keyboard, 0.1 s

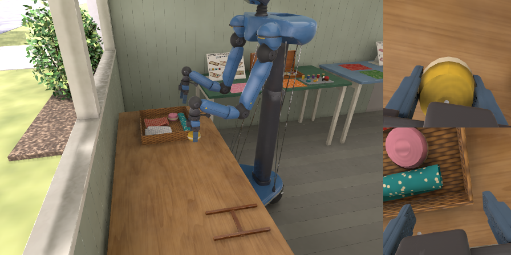R -80 783 1910, -14 99 -3, -21 0 98, 94. L -1 802 1357, -4 100 -1, -22 0 98, 64. Base. Camera 929, -1 48 88, 100 2 0

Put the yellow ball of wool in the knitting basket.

R> d6 r1 w7 L> a6 w16 x1
